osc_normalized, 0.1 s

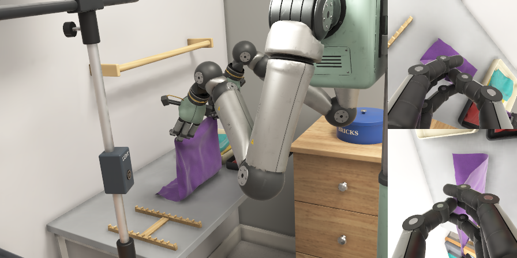R 505 -87 995, 51 9 -86, -86 5 -51, 0, tips 0 -2 143, 23 -3 143, 0 11 150, -23 -5 143. L 504 117 988, 59 -10 -80, 47 -76 44, 0, tips 0 3 143, 23 5 143, 0 -12 149, -23 8 143. Base. Camera -246 1092 1393, 55 -78 -31, -83 -55 -9

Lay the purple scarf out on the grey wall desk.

[-0.034, -0.003, -0.036, -0.001, 0.014, -0.006, 1.00, 0.000, 0.000, 0.000, 0.000, 0.000, 0.000, 0.000, 0.000, 0.000, 0.000, 0.000, 0.000, -0.034, 0.001, -0.037, 0.008, 0.017, -0.002, 1.00, 0.000, 0.000, 0.000, 0.000, 0.000, 0.000, 0.000, 0.000, 0.000, 0.000, 0.000, 0.000, 0.000, 0.000, 0.000]
